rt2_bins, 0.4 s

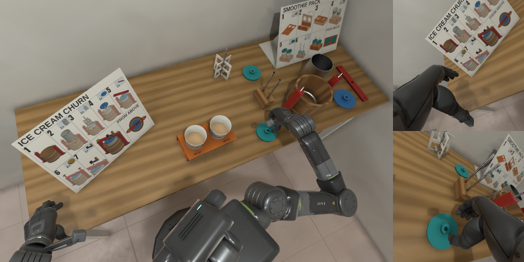R 239 -559 74, 0 1 -100, 76 -64 0, 49, tips 15 15 124, 21 79 125, 4 79 125, -13 80 122, -28 82 109. L 378 282 196, 0 0 -100, -99 17 0, 96, tips 15 12 123, 21 -104 125, 4 -106 125, -13 -107 121, -28 -104 102. Base. Camera 139 39 949, 29 -32 -90, -62 -78 8

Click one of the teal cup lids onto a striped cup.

0 127 130 100 128 128 128 124 128 128 128 128 128 128 128 128 128 128 128 128 128 128 128 128 128 128 128 128 128 0 128 128 128 128 128 128 128 128 128 128 128 128 128 128 128 128 128 128
